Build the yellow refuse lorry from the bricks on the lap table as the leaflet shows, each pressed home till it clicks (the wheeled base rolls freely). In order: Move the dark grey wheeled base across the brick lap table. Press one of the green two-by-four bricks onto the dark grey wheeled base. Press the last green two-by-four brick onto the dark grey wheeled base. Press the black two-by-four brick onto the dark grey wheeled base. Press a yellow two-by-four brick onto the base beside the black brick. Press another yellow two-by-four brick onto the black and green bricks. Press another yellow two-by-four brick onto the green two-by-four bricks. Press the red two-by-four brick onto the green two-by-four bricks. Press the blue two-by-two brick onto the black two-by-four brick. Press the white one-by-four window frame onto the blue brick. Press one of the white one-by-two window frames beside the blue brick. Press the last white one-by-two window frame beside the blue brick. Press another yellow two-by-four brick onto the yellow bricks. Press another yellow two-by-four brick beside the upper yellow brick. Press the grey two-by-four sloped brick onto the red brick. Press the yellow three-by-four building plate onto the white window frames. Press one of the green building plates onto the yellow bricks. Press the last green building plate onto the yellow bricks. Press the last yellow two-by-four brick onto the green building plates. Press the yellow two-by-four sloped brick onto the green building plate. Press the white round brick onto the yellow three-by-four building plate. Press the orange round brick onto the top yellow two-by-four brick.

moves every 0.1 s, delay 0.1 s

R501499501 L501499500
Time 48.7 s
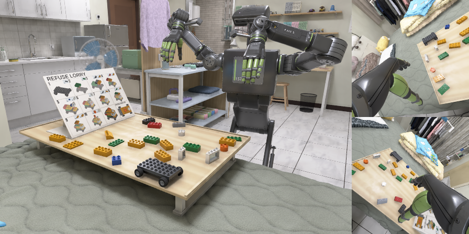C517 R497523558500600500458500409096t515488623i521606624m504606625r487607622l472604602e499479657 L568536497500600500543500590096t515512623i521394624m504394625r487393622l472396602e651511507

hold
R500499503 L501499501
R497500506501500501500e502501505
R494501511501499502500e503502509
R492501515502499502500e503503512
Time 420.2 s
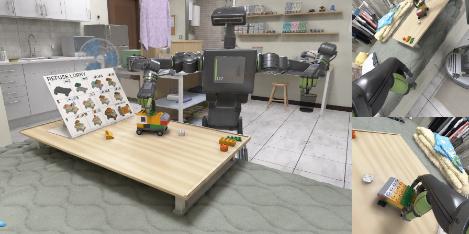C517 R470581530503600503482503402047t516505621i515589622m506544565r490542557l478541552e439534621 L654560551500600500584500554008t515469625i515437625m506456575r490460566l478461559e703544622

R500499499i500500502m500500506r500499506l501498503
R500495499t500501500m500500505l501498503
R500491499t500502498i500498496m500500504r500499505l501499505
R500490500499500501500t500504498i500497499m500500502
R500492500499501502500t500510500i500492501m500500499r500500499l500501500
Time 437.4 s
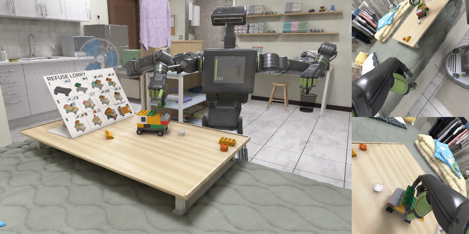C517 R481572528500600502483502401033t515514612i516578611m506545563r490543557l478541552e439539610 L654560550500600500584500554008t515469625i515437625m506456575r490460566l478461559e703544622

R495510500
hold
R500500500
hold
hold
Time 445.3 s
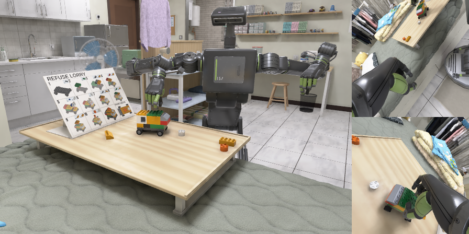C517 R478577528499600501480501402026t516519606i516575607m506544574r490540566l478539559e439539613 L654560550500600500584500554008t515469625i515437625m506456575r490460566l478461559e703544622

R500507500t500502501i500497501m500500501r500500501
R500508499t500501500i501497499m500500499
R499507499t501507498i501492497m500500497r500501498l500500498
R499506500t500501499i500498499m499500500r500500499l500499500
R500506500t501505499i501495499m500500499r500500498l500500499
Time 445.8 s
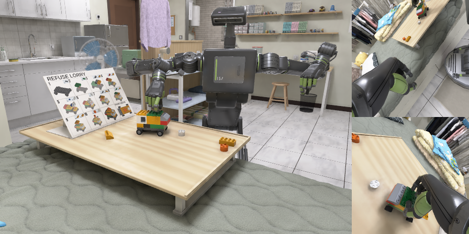C517 R478579528499600501480501402019t516523606i517570607m506544574r490540566l479539559e439539614 L654560550500600500584500554008t515469625i515437625m506456575r490460566l478461559e703544622

R501506500t500497501i499504502m500500502r500500501l500500501
R500506500l500500501
R500508501t500496502
R500510502t500496502r500500501
R500512502t500495503
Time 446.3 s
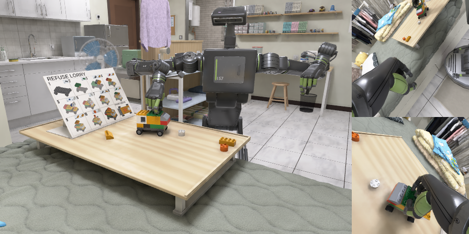C517 R478582528499600500480500402015t517526604i517569606m506543574r490540566l479539559e439539615 L654560551500600500584500554008t515469625i515437625m506456575r490460566l478461559e703544622

R499513502i500502502
R499513502t500494503i499503503
R499515503t500493504i499503504
R500516503
R500517503t500496503i500501502
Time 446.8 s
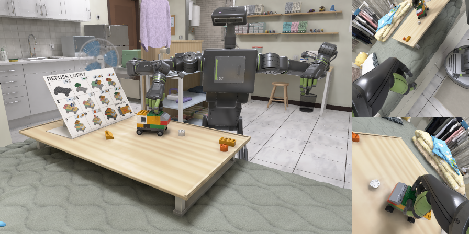C517 R479582528499600499480498402015t517526604i517569605m506544574r490540566l479539559e439539615 L654560551500600500584500554008t515469625i515437625m506456575r490460566l478461559e703544622

R499518503t500500502i500498501m500500498r500500498l500500499
R499519504t500503501i500496500m500500497r500500497l501500497
R499518504505500499500i500495500m500500497r500500497
R499518503508500499500i500496501m500500497r500500497l501501497
R499516501509500499500m500500497r500500497
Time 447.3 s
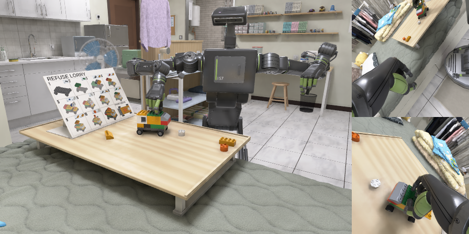C517 R479583529499600500480500402012t517529602i518567605m506544571r490540563l479539557e439539615 L654560551500600500584500554008t515469625i515437625m506456575r490460566l478461559e703544621

R499516501509500499500t500498504i500499502m500500497r500500497l500500498
R499516502i499501503m500500497r500500497l500500498
Rt499497502r500501499l500501499
Rt499497502i499503503m500500501l500501500
Rm500500502r499501502l500500502
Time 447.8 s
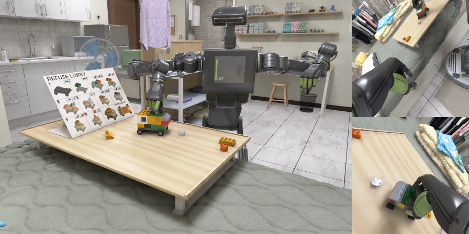C517 R479583529500600507480506402011t518528603i518565604m506544567r490540559l479540554e439541612 L654560551500600500584500554008t515469625i515437625m506456575r490460566l478461559e703544621

Rt499497503m500500503r499500502
Ri499504504m500500503r500500503l500499502
Rl501499502
Rm500500502r500500502
R499515503t499496503l500500501
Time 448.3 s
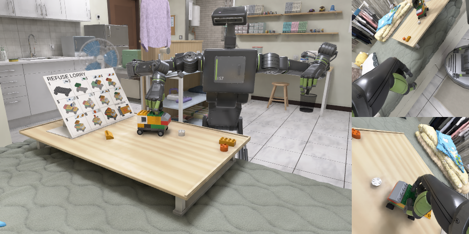C517 R479583529500600506480506402011t518528603i518565604m506543571r490541563l479539557e439541612 L654560551500600500584500554008t515469625i515437625m506456575r490460566l478461559e703544621

R499511502503500500500m500500502l500500501
R499505501502500500500i499505504m500500502r500500502l500500502
R499502501501500500500m500500502
R500499500500500500500t499496502i499505503m500500502
R500496499t499496502i499506503
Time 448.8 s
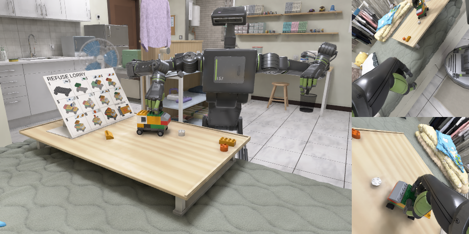C517 R478582529500600506480506402014t517526605i518566606m506543573r490541565l479539559e439541612 L654560550500600500584500554008t515469625i515437625m506456575r490460566l478461559e703544621

R500491499500500500500i499505502
R500482499t500499500i499504501
R500474500t500501500i500501500
R500474500i500498500e499494496
R499478500
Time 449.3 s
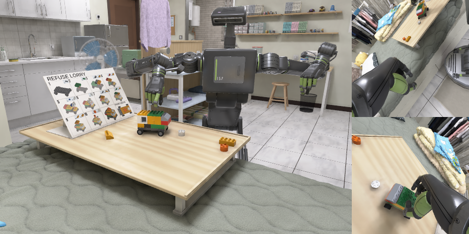C517 R479573529500600506480506402020t517523607i517572608m506543574r490541566l479539559e439540611 L654560550500600500584500554008t515469625i515437625m506456575r490460566l478461559e703544622

R499487500
Ri500500499
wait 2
Rt500499500i500501502
Rt501494508i500508511m499501511
Rt502482516i502521517m499511532
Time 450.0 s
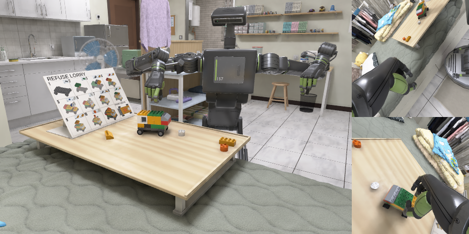C517 R478569529500600506480506402018t517524607i517571608m506543574r490541566l479539559e439538610 L654560550500600500584500554008t515469625i515437625m506456575r490460566l478461559e703545621

Rt499471515i503529513m499539546
Rt500472507i505524504m501559536
Rt498482501i503511500m501550516
Rt498493499i504504499m501524501
Rt498497499m501508499
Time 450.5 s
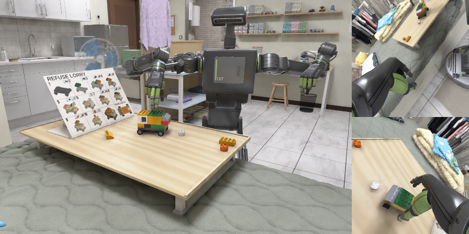C517 R478569529500600506480506402096t517489623i521605624m506602626r490541566l479539559e439538610 L654560550500600500584499554008t515469625i515437625m506456575r490460566l478461559e703545622

hold
hold
Rm500501500
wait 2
R506492496500496500500
R514486493500492500500t500511501i500492501m500493500
R524489488499488500500i500491501m500488500
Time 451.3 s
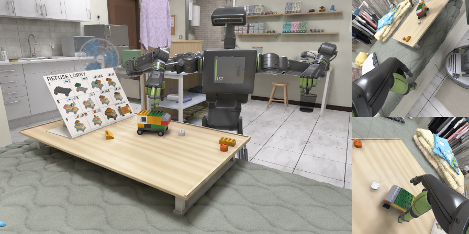C517 R479568529500600506482506402096t515487623i524606624m507606625r490541566l479539559e439539609 L654560551500600500584499554008t515469625i515437625m506456575r490460566l478461559e703545622

R531496485499485500500t500509501i500492501m500494500
R535502483499483500500i500496500m500495500
R535507483499483500500
R535509483499483499500
R534509483500483499500
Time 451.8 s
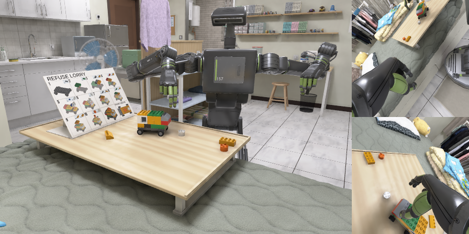C517 R496566521498600504510504401081t515499624i524595625m507595625r490541566l479539559e444544593 L654560550500600500584499554008t515469625i515437625m506456575r490460566l478461559e703545622

R534509484499482500500
R534508484499482499500
R534508484499483499500
R535508484499483499500
R534509484499483499500
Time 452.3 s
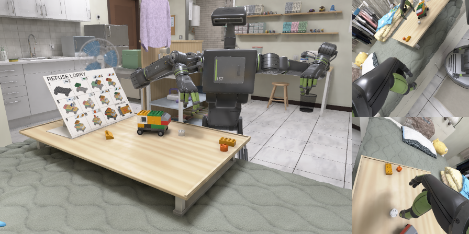C517 R515571511498600503543503410081t515499624i524594625m507594625r490541566l479539559e452550578 L654560550500600500584499554008t515469625i515437625m506456575r490460566l478461559e703545622

R534508484499483499500
R534508484499482499500
R534508484499482499500
R534509484499483499500
R533511485499483499500
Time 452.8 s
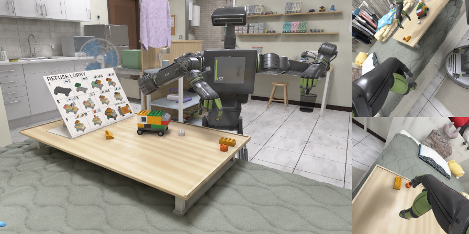C517 R534576502499600501570502429081t515499624i524594625m507594625r490541566l479539559e465555564 L654560550500600500584499554008t515469625i515437625m506456575r490460566l478461559e703545622

R531515486499484499500
R528518487499486499500
R519519491500490499500
R509517496500494499500
R503510499
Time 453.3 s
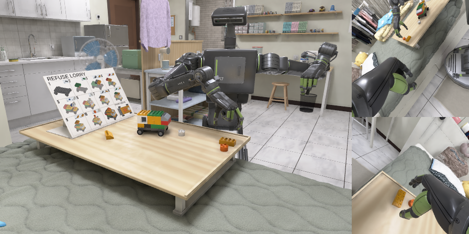C517 R550585494500600500587501451081t515499624i524594625m507594625r490541566l479539559e478558555 L654561550500600500584499554008t515469625i515437625m506456575r490460566l478461559e703545621

hold
hold
hold
hold
hold
hold
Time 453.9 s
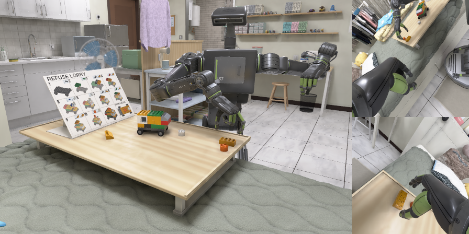C517 R551588494500600500588500453081t515499624i524594625m507594625r490541566l479539559e479560555 L654560550500600500584499554008t515469625i515437625m506456575r490460566l478461559e703545621

R498499501
hold
R499499501
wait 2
R500507500
R500516500e499504503
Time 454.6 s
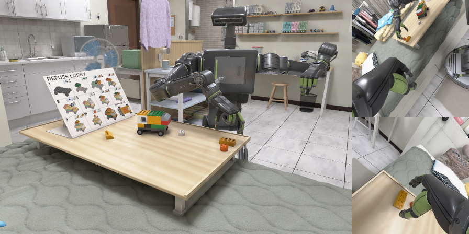C517 R551588494500600500588500453081t515499624i524594625m507594625r490541566l479539559e479560555 L654560550500600500584500554008t515469625i515437625m506456575r490460566l478461559e703545621

R500523500
R499524500
R500520501
R500513501499500500500
R499506500
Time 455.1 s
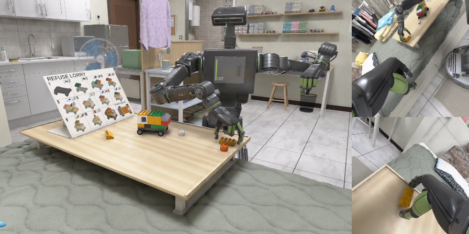C517 R552599494500600500588500453081t515499624i524594625m507594625r490541566l479539559e479564557 L654561550500600500584499554008t515469625i515437625m506456575r490460566l478461559e703544622

hold
hold
Rt500506500i500494500m500495500
hold
Rt500506500i500494500m500495500
Rt500505500i500494500m500495500
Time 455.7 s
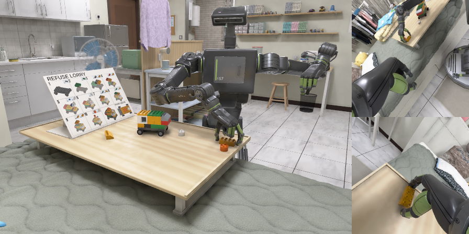C517 R551601494500600499588500453071t515504624i523589625m507590625r490541566l479539559e479565558 L654561550500600500584500554008t515469625i515437625m506456575r490460566l478461559e703544622

Rt500505500i500494500m500495500
Rt500505500i500494500m500495500
Rt499500500i500499500m500495500
Rm500495500
Rt500506500i500497500m500498500
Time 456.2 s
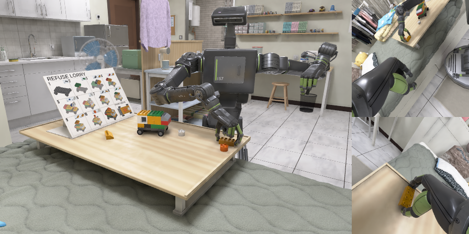C517 R551601494500600499588500453062t515507624i524584625m507584625r490541566l479539559e479565558 L654560550500600500584500554008t515469625i515437625m506456575r490460566l478461559e703544622

Rt501520499i499491500m500494499r500500498l500500498
Rt502532496i499486499m499489498r500500497l501500497
Rt503534494i499484498m499485497
Ri499482497m499484496r500500497l501501497
Rr500500497
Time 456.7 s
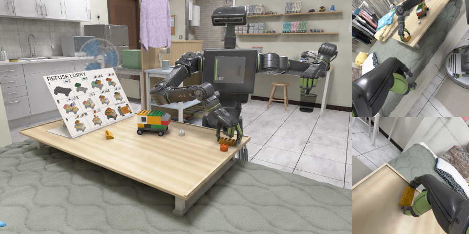C517 R552601494500600499588500453058t515510625i523583625m506583625r490541563l479539556e479565558 L654560550500600500584499554008t515469625i515437625m506456575r490460566l478461559e703544622

Ri499482498l500500498
Rr500500497l500500498
hold
R498498501t502533493r500501497l500501498
R494489503500503500500
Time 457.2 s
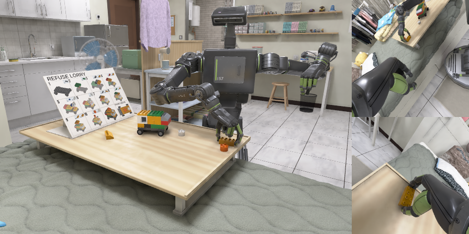C517 R551600494500600499588500453058t515510625i524583625m506583625r490541559l479540553e479565558 L654560550500600500584499554008t515469625i515437625m506456575r490460566l478461559e703544622

R487478506500506500500
R476472510500510500500r499501499l500501499
R467471514500514500500
R462474517501517500500
R461477517501518500500
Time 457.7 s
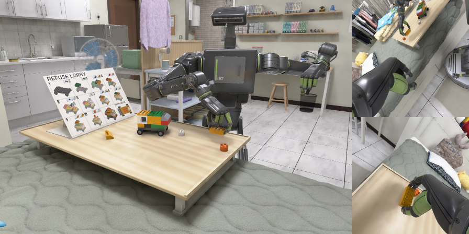C517 R540588499500600499578500437058t515510624i524583625m506583625r490542557l478542551e470561562 L654560550500600500584500554008t515469625i515437625m506456575r490460566l478461559e703544622

R460480517501518500500
R461481517501518500500
R461481517500518500500
R460481517500517500500
R460481517501517499500
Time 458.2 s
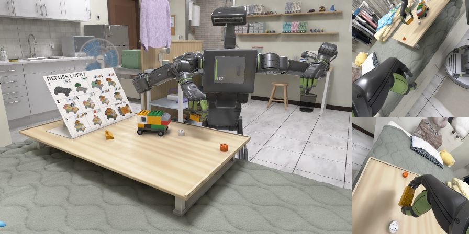C517 R519577509500600500552500415058t515510624i524583625m506583625r490542556l478542551e455555576 L654560550500600500584500554008t515469625i515437625m506456575r490460566l478461559e703544622

R461481517501517499500
R461481517501518500500e481481530
R461482517501518500500
R460487517501518500500
R461492517500517500500
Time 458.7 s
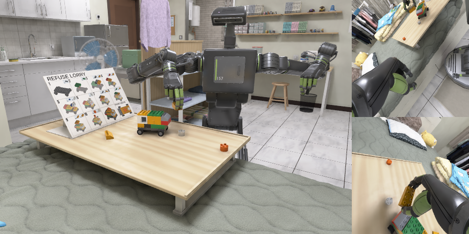C517 R497567518502600500520500402058t515510624i524583625m506583625r490542556l478542551e444546593 L654560550500600500584500554008t515469625i515437625m506456575r490460566l478461559e703544622

R461496516500517500500
R461499516500517500500
R463505516501517500500
R467509514501515500500
R476514509500511500500
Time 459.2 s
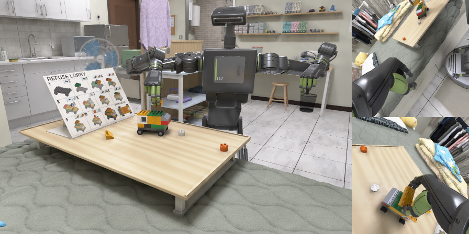C517 R476568528502600500488501401058t515510624i524583625m506583625r490542556l478542551e439537614 L654560551500600500584500554008t515469625i515437625m506456575r490460566l478461559e703544622

R486515505500506500500
R494509502
R499503500
hold
hold
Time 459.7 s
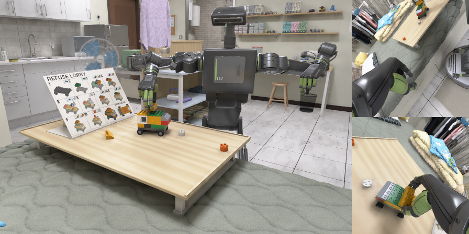C517 R471572530502600500480500402058t515510624i524583625m506583625r490542556l478542551e439533621 L654560550500600500584500554008t515469625i515437625m506456575r490460566l478461559e703544622

R500500499500501500500
hold
hold
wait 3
R501500498
hold
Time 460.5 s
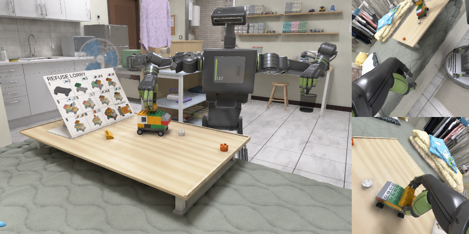C517 R471573530502600500479500402058t515510624i524583625m506583625r490542556l478542551e439533621 L654560550500600500584500554008t515469625i515437625m506456575r490460566l478461559e703544622

hold
hold
R499504498500499500500
R499507498
R499506498m500485497r500501499
R500502499
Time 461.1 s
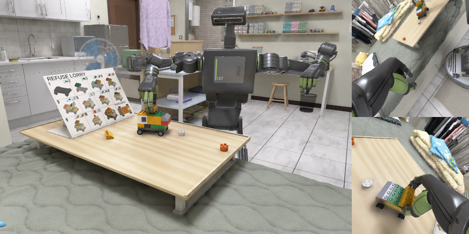C517 R471574529502600500480500402058t515510624i524583625m506583625r490542556l478542551e439534621 L654560550500600500584500554008t515469625i515437625m506456575r490460566l478461559e703544622

hold
hold
hold
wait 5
R499501500499500500500
hold
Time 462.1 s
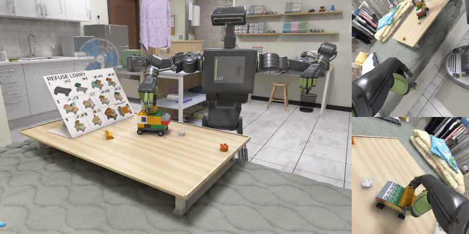C517 R471575529502600500480500402058t515510624i524583625m507583625r490543556l478542551e439534621 L654560550500600500584499554008t515469625i515437625m506456575r490460566l478461559e703544622

R500501500
R500501499
R500502499
R500503499
R500505500
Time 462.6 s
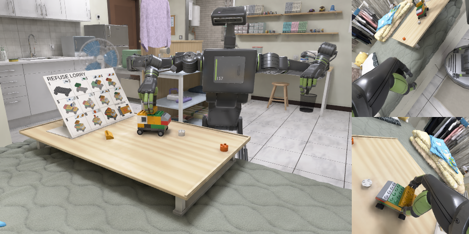C517 R471576529502600499480499402058t515510624i524583625m507583625r490543556l478542551e439533621 L654560550500600500584500554008t515469625i515437625m506456575r490460566l478461559e703544622

R500507500
R500508501
R500509501
hold
hold
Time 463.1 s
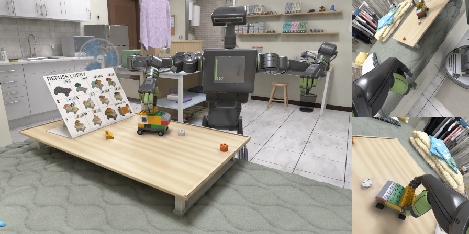C517 R471576529502600498480499402058t515511624i524583625m507583625r490543556l478542551e439533622 L654560551500600500584500554008t515469625i515437625m506456575r490460566l478461559e703544622

hold
hold
R499505500t503529495i498483498m500486498
R499502500500500500500t503527495i498484498
R499501500t503526496m500487498
R499499500499499500500t502525496i498485498m500488498
